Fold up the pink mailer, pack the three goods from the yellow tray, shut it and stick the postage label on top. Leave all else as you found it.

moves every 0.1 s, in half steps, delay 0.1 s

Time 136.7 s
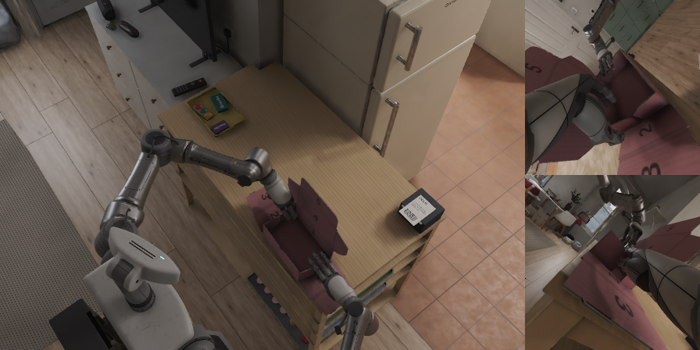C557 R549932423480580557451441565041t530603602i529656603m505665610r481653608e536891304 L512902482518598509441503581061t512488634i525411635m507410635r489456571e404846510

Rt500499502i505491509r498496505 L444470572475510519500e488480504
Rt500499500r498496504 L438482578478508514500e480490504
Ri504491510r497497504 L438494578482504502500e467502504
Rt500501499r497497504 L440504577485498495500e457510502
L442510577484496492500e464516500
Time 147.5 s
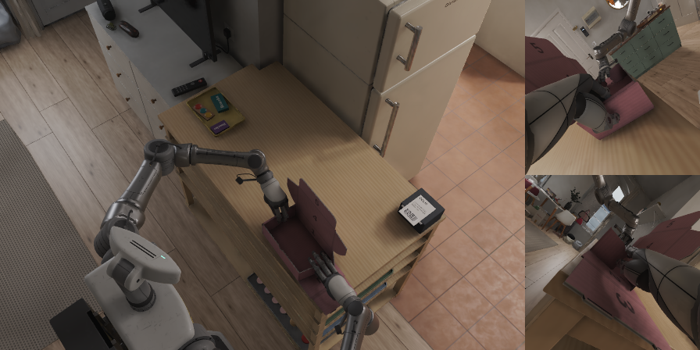C557 R549933423479581555452443567040t530604601i530657602m505665610r479650612e536891304 L509917480519594472448534579004t518454632i526434635m507434635r489455565e405857507

Ri506487514r501502498 L501498498506500506500t500481491
Ri506485516r501502497 L504498493527500520500t501480491i497516494m499514493
Ri506484517r501503497 L506500489541500529500t501479490
Ri506484517r500505494 L506504489536500525500t501478489m499514493
Ri506483517 L504510493524500517500t501476488
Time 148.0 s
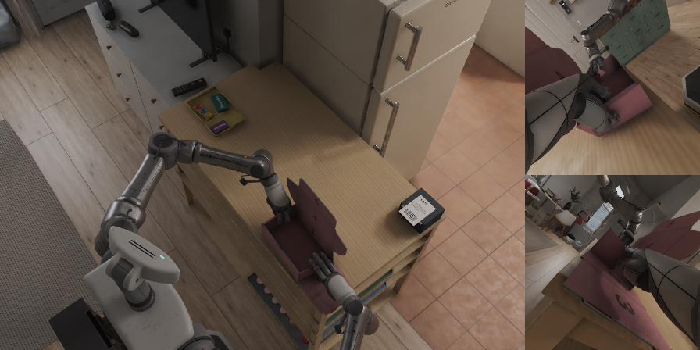C557 R549933423479581555453443567041t530604601i530658601m505665610r481653609e537891304 L509917480505600492445509583003t518455632i526436635m507435634r489455563e410849508

Ri505482518r500503497 L501514496512500508500t502474487r500500499
L498520499t502472486i497515494
L498524499t502471485
Ri506485514 L498530499t503471485i496516494m498514494
Rr500500499 L500534500t503470484i496517493
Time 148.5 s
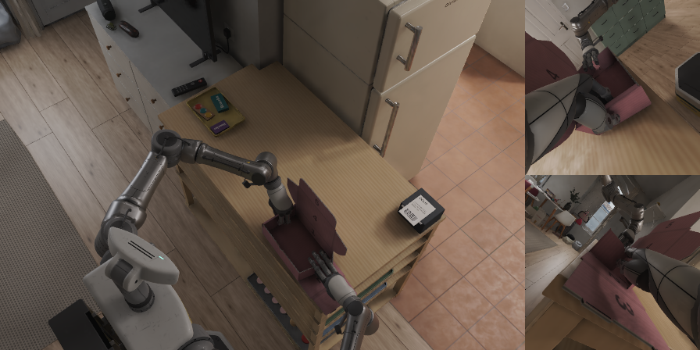C557 R549933423479581555453442567039t530604601i529655605m505665610r481657605e537891305 L509917480501600500445500583003t518456632i526437634m508436633r489455562e414845508

L500538500t504469483m498514494r500500499
Rr500499500 L500538500t504468483i498518493m499515494e506514496
L497538501t504467482e508512496
Rr500500501 L497538501t504466481i497518492m499515493
Ri507486512 L497538501t504464480
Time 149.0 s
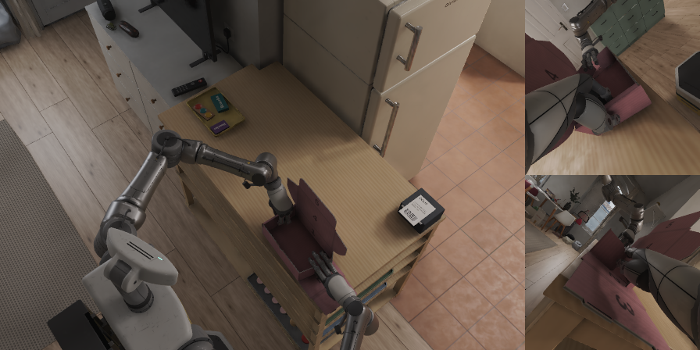C557 R549933423479581555453442567039t530604601i528654605m505665610r481656605e537891305 L509917479501600501445500584003t518457632i526438634m507438632r489454560e415845508

Rr500499502 Lt505463480i496518492m499515493r500500501
Ri507487512r500499501 Lt505463479
Lt505463479r500500501
Ri507489511r500499501 Lt504467483i498516493m499513494
Lt503472487i499514495m499511496
R496522501i507487513 L497538501t502475489i499512496m500509497
Ri507487513 Lt502477490i499511496m500508497
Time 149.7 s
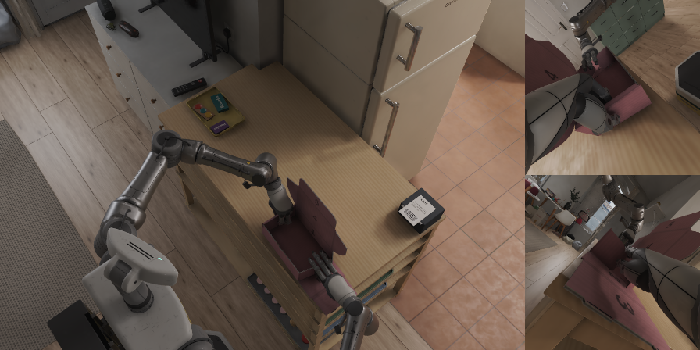C557 R549933423479581555453443567039t530604601i529655604m505665610r481657605e537891305 L509918479501600501445500584003t517457632i525438634m506438632r489453560e415845508

Lt502478491i498510496m500507497r500500501
L497540503t502479492i498509497m500507498
L497542503t502480492i498508497m500506498
Ri507485514 L497544503t502480492
Lt502480492
Lt502480492m500505498
